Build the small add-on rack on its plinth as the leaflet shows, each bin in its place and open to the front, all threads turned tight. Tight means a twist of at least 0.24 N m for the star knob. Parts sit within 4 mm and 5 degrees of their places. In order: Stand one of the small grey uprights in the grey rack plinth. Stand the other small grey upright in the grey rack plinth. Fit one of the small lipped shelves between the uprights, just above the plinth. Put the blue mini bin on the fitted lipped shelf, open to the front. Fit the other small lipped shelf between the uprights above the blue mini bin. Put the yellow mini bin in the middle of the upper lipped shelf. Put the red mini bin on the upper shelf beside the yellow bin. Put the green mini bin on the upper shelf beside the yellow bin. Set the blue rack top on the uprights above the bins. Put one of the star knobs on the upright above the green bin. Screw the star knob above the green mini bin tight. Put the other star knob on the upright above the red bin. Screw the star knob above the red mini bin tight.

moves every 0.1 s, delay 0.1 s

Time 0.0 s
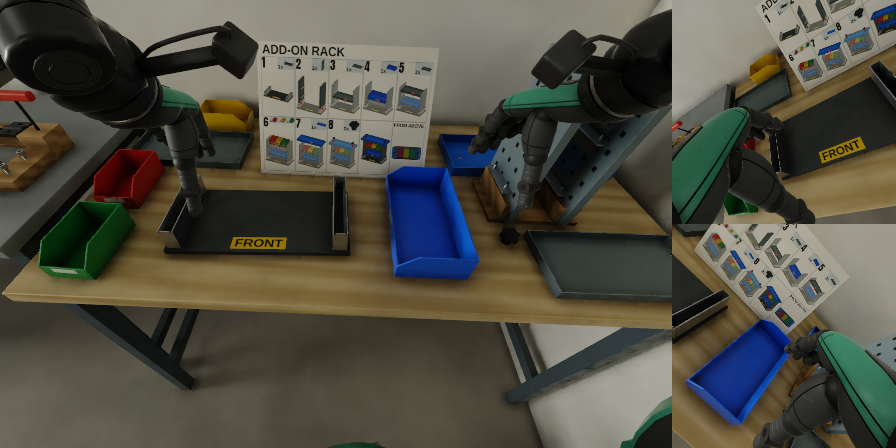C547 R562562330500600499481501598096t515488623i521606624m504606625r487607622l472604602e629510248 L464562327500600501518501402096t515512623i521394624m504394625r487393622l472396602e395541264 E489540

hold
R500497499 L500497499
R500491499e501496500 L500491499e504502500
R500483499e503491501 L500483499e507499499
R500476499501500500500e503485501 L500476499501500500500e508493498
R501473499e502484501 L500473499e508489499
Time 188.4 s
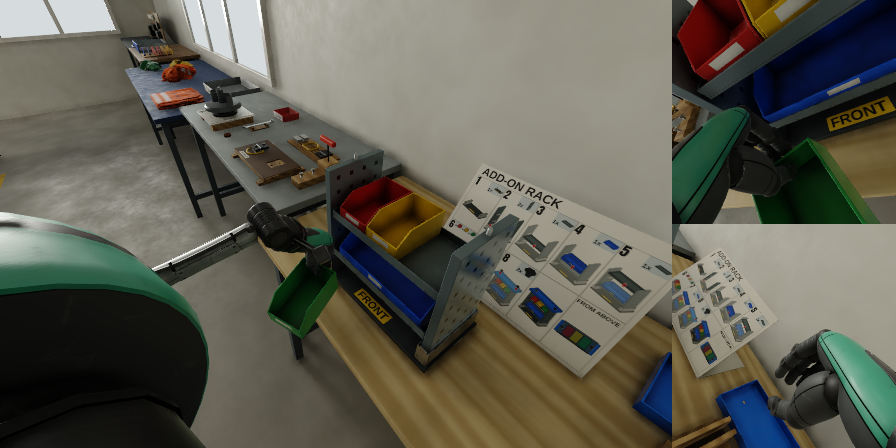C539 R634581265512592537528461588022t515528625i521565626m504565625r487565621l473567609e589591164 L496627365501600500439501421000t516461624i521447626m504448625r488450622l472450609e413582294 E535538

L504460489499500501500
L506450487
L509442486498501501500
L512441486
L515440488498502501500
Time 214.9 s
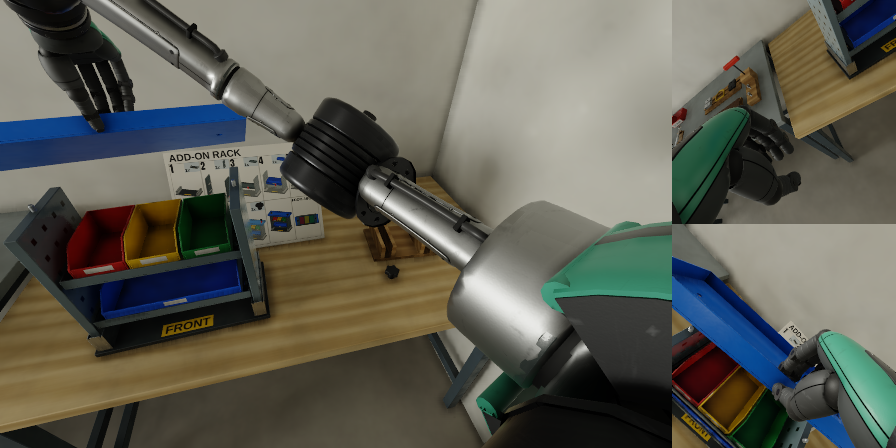C539 R421540354497600499449499586000t517543622i521556625m505555624r487554622l473557609e507536320 L361584251501600497536497407022t515472625i522435625m504435625r487435621l472433609e406574165 E466538

hold
hold
hold
R501498500
hold
R501497500m499490494r501494498l502498499
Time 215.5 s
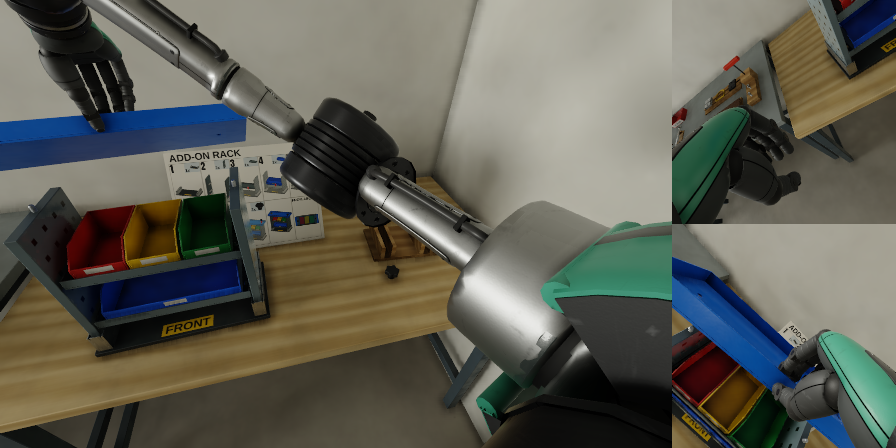C539 R421540354497600499449499586000t517543622i521556625m505555624r487554622l473557609e507537320 L361584251501600497536497407022t515472625i522435625m504435625r487435621l472433609e406574165 E466538

hold
hold
R502503495503501502500m501492495l501500500e505504505
R503509490505503502500e510507508
R504514488506504502500l500501500e512509509
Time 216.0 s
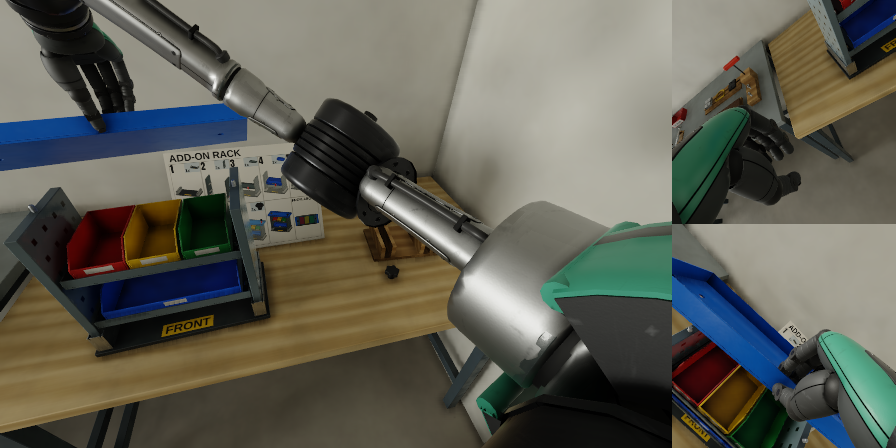C539 R421541354496600500450498586000t516543622i521556625m503554624r488553622l474557609e508537321 L361584251501600497536497407022t515472625i522435625m504435625r487435621l472433609e406574165 E466538

R503514488507504502500e512507508
R503515488508504502500e512508507
R503515488509503503500
R503515489511502503500
R503514491513501503500
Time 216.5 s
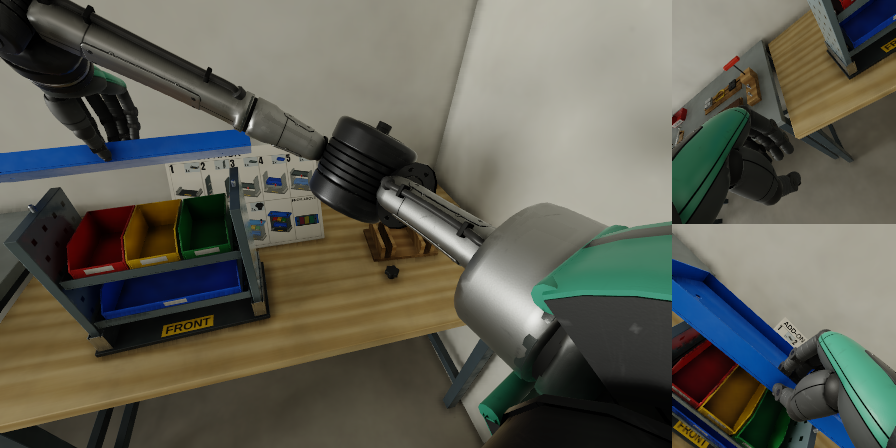C539 R422550348494599511456487589000t516543622i521557625m503555624r488554622l473558609e514542324 L361584251501600497536497407022t515472625i522435625m504435625r487435621l472433609e406574165 E466538

R503513491513500504500r501493497l499500500
R503513491513500504500
R503513490513500504500
R503513491513500504500
R503514492513500503500
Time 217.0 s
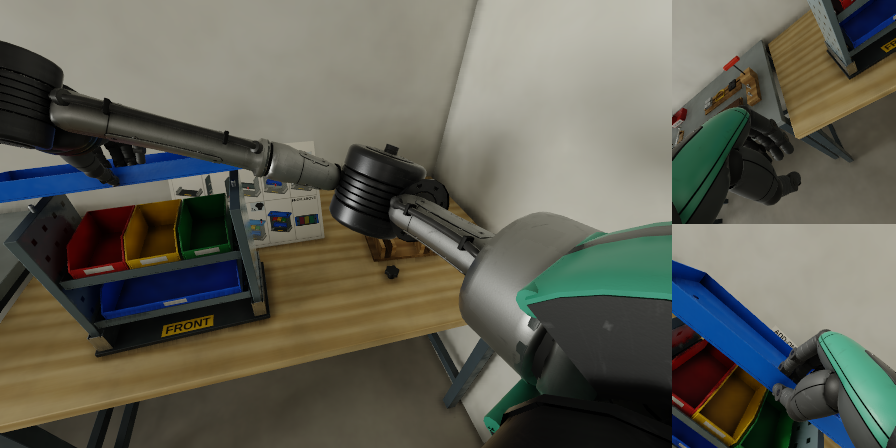C539 R424558345488594531458467584000t516543622i521556625m503555624r487554622l472559609e519550326 L361584251501600497536497407022t515472625i522435625m504435625r487435621l472433609e406574165 E466538

R502513494512500503500t500527486m502491495r501492496l501498500
R502513494511500503500
R502511495510500503500
R501506497507500502500
hold
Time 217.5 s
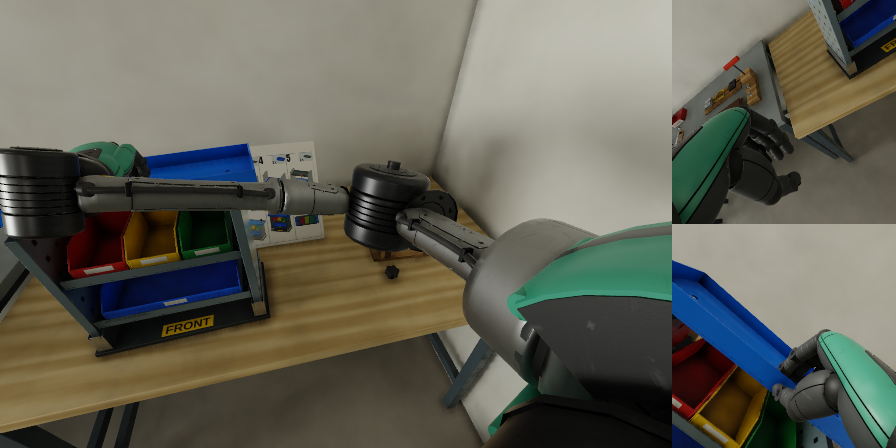C539 R424566342484587548460450577000t516543622i521556625m504555624r487554622l473558609e522555326 L361584251501600497536497407022t515472625i522435625m504435625r487435621l472433609e406574165 E466538

R501497499502500501500
hold
hold
R501498499502501502500
R501499500502502502500
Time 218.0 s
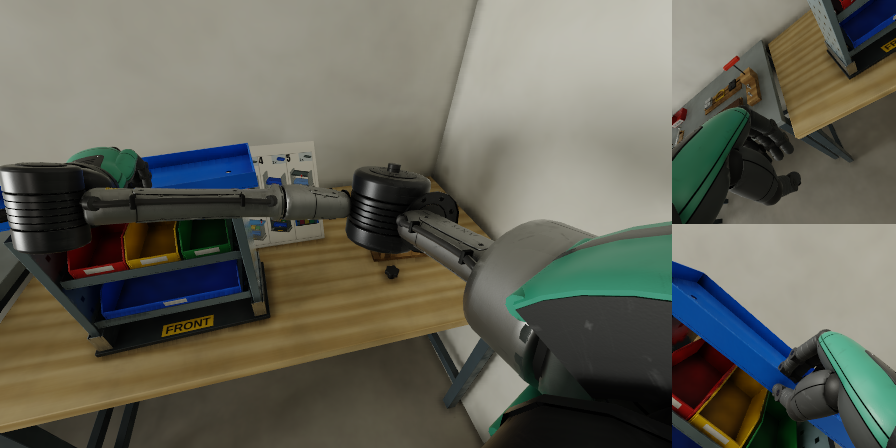C539 R424567342484586549460449576000t516543622i521556625m504555624r487554622l473558609e522556326 L361584251501600497536497407022t515472625i522435625m504435625r487435621l472433609e406574165 E466538

R501499500501503502500
R501499501
hold
Rl499498500
hold
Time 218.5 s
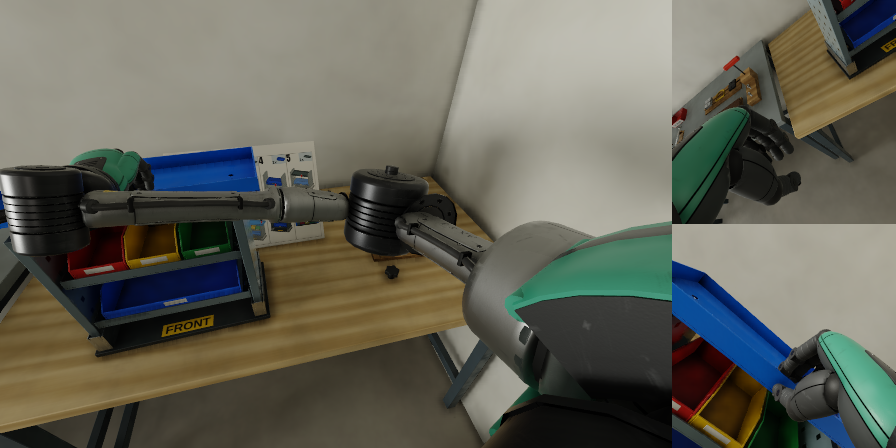C539 R424568343484586549463449578000t516543622i521556625m504555624r487554622l473558609e522556326 L361584251501600497536497407022t515472625i522435625m504435625r487435621l472433609e406574165 E466538

hold
R500497499502501502500
R500498499r502491496l501497499
R500499499
R501500499
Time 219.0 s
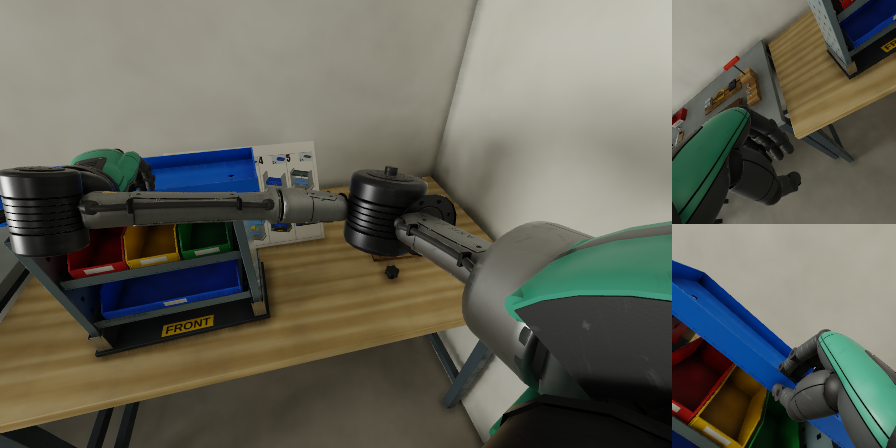C539 R424568343484585549464448578000t516543622i521556625m504555624r487554622l472557610e522556326 L361584251501600497536497407022t515472625i522435625m504435625r487435621l472433609e406574165 E466538

R501500499
R501501498503500501500
R501502498504500501500
R501502498504500502500
R501502499504501502500e501499501
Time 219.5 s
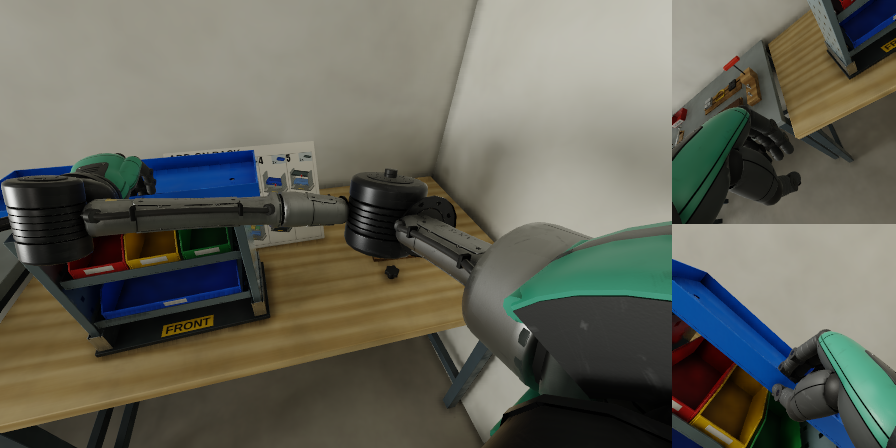C539 R424569343483585550464447577000t516543622i521556625m504555624r488554622l472557609e522557326 L361584251501600497536497407022t515472625i522435625m504435625r487435621l472433609e406574165 E466538

R501503498504500501500
R501505498505500501500
R501506498506500502500
R501507498506500502500
R501507498r501492496l501500500
